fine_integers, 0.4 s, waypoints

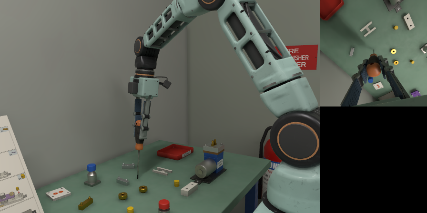R 547 -100 166, 5 11 -99, -94 34 -1, 30. Base. Camera -69 605 402, 59 -79 -16, -80 -60 -2
54662,-10005,16563,-17399,24882,988,3032,0,0,0

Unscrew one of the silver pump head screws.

47016,-17380,24785,-11380,28576,317,2087,-2,-15,-1
